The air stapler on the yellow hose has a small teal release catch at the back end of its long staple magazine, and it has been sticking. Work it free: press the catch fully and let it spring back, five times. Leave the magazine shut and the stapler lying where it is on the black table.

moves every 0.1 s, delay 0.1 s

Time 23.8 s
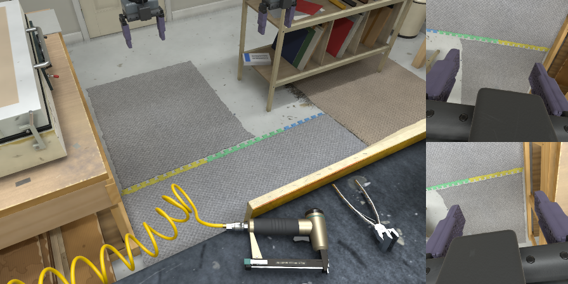C547 R448629477500600500411500455094e422582563 L551633506500600500411500455094e535574595

hold
B502498503
B506493509
B512485518
B519478527
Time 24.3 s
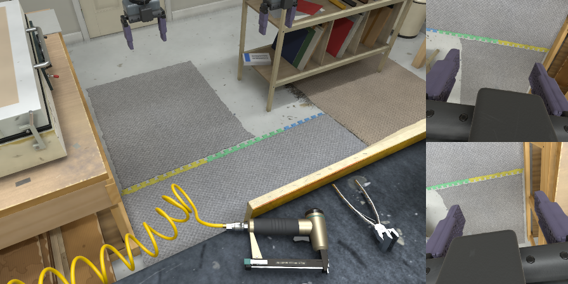C547 R450629474500600500412500453094e422582561 L552633505500600500412500453094e534574594

B525472535
B530467543
B534462550
B538458555
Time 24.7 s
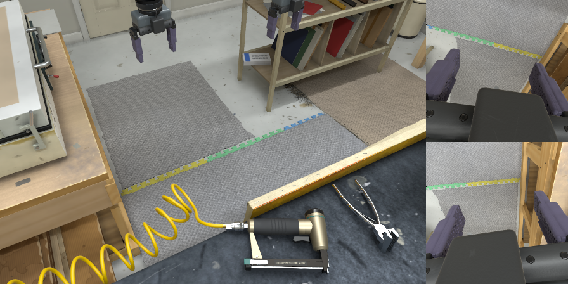C547 R460629456500600500418500443094e422582541 L558633499500600500418500443094e530574586

B541454559
B544452562
B545451564
B546451564
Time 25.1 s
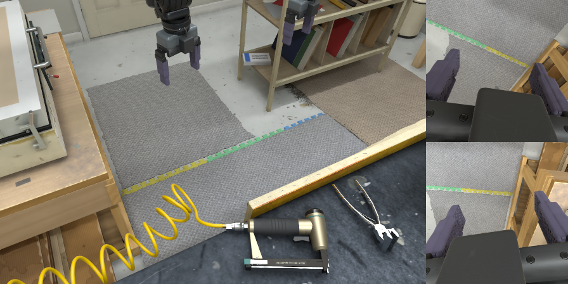C547 R481629431500600500430500429094e427582508 L569633491500600500430500429094e525574573

B545452563
B543454561
B541456558
B537459553
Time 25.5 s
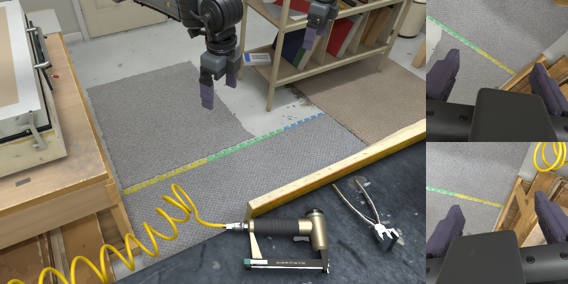C547 R507629409500600500445500417094e440582475 L582633486500600500445500417094e523574557

B533463547
B528469541
B523475533
B517480525
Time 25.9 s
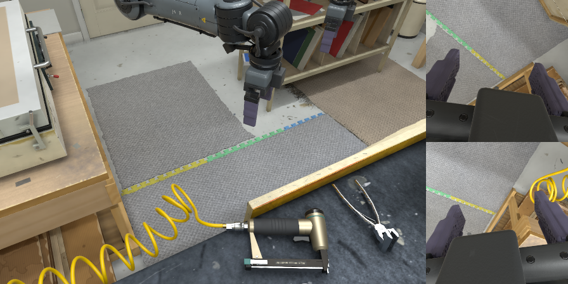C547 R529628397500600500457500410094e453582451 L592633483500600500457500410094e524574544

B511487516
B504494507
hold
hold
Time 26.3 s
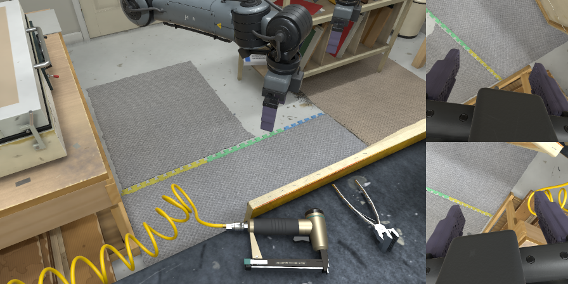C547 R535628394500600500461500408094e459582443 L595633483500600500461500408094e524574540

hold
hold
hold
R498500491499503499460
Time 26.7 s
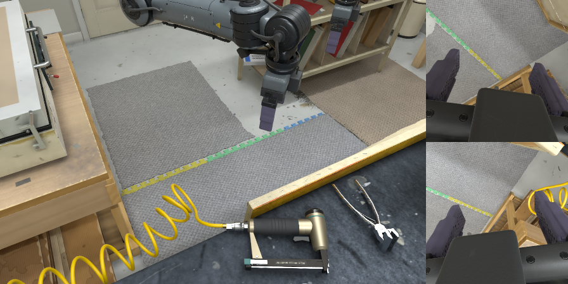C547 R535629394500600500461500408094e459582443 L594633483500600500461500408094e524574540

R495501481497506498460
R491501468496510496460
R489502459495513494500
R488502453493515494500
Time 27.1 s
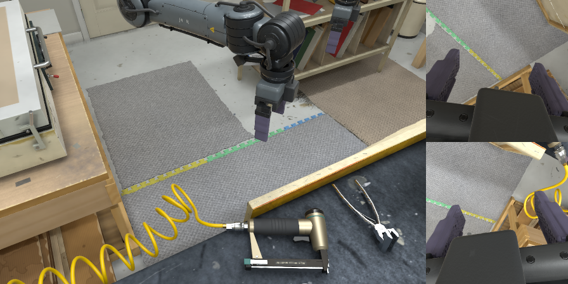C547 R532629383504600495450498413091e458582441 L594633483500600500461500408094e524574540

R488501452493516494460
R487501452493515494460
R487502453493515494460
R487502452493515493460
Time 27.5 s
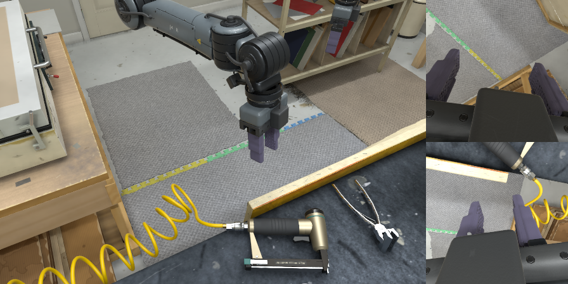C547 R526630362511598484431496428034e457581437 L594633483500600500461500408094e524574540

R488501452493516493500
R487501453493516494500
R487500453493515494500
R488500456493514494500
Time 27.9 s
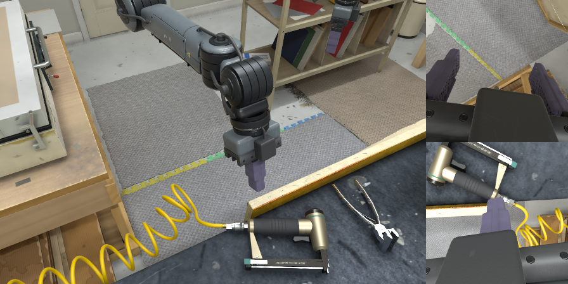C547 R521631341515594471415497447000e459580431 L594633483500600500461500408094e524574540

R489501461494513495500
R492501472496509497500
R496499483497505498500
R498500493
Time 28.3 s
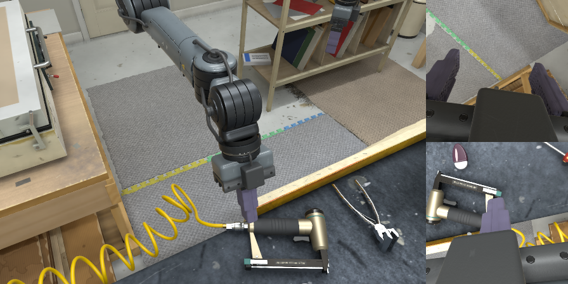C547 R517631326516591462408500462000e462578425 L594633483500600500461500408094e524574540

hold
hold
hold
hold
R500504500e501504500 L500504500e500504500
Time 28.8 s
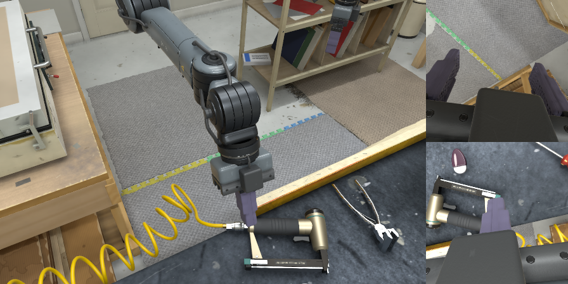C547 R516631325516591461407500463000e462577424 L594633483500600500461500408094e524574540

R500510500e501510500 L500510500e500510500
R500517500e500517500 L500517500e500517500
R500522500e500520500 L500522500e500520500
R500525500e500520500 L500525500e500520500
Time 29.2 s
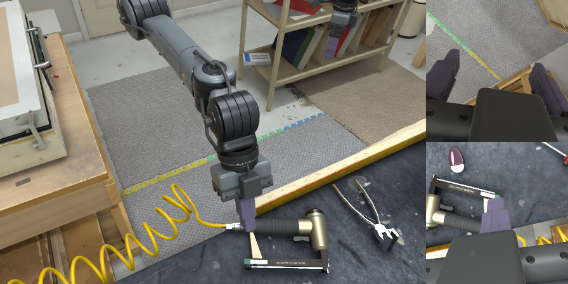C547 R516637324516591461407500463000e462581424 L594639483500600500461500408094e524578540

R500524500e501519500 L500524500e500519500
R500520500e500520500 L500520500e500520500
R500519500e500520500 L500519500e500521500
R500520500e500520500 L500520500e500521500
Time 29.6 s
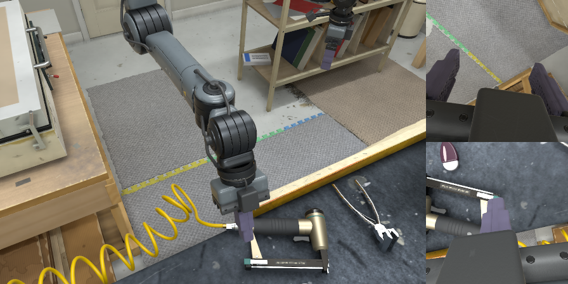C547 R516647324516591461407500463000e463590424 L595649483500600500461500408094e524587540

R500519500e500520500 L500519500e500520500
R500519500e500520500 L500519500e500520500
R500519500e500520500 L500519500e500520500
R500520500e500520500 L500520500e500520500
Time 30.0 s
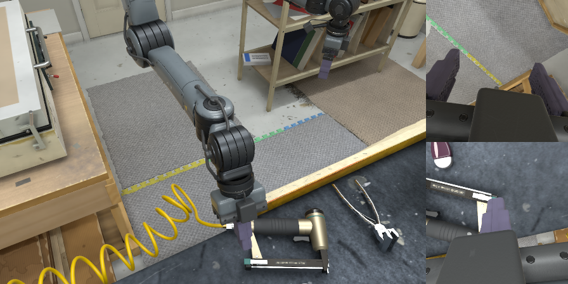C547 R516656324516591461407500463000e463599424 L595658483500600500461500408094e524596540

R500519500e500520500 L500519500e500520500
R500515500e499520500 L500515500e500520500
R500508500e499514500 L500508500e499514500
hold
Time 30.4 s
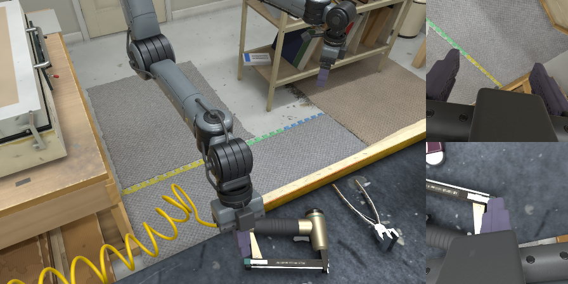C547 R516663325516591461407500463000e462608424 L594666483500600500461500408094e524605540

hold
hold
hold
hold
R502508496
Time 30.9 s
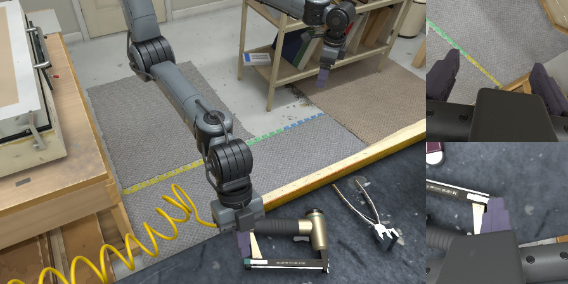C547 R516663324516591461407500463000e462610424 L594666483500600500461500408094e524607540

R504516492
R505518492
R503517494
R501515498
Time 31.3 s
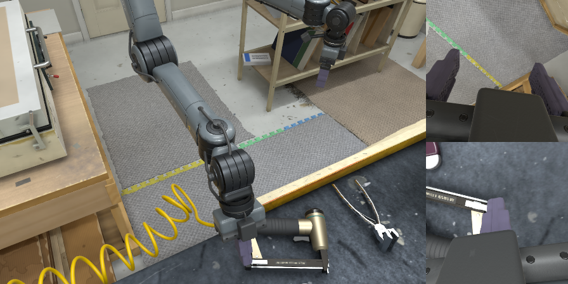C547 R517669322515591461407500463000e465608421 L594666483500600500461500408094e524607540

R500513500
R500511501
R500509500
R500508500
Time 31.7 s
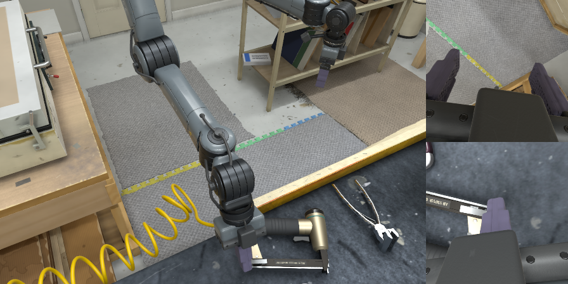C547 R518674321516591461407500463000e466607420 L594666483500600500461500408094e524607540

hold
hold
R500500500
R501494500
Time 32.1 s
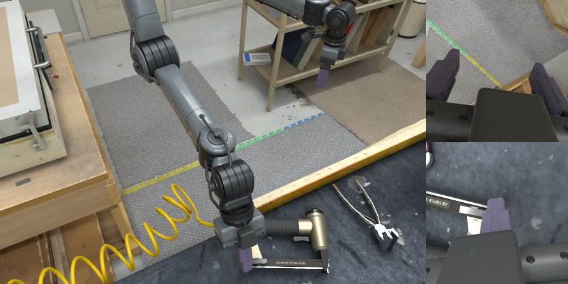C547 R518674321516591461407500463000e466607420 L594666483500600500461500408094e524607540

R501492500
R500495500
R500501500
R500508500
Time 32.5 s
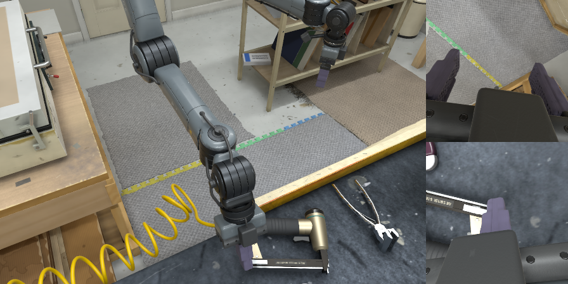C547 R518672321516591461407500463000e465608421 L594666483500600500461500408094e524607540

R500510500
R499509500
R499508500
R500506500
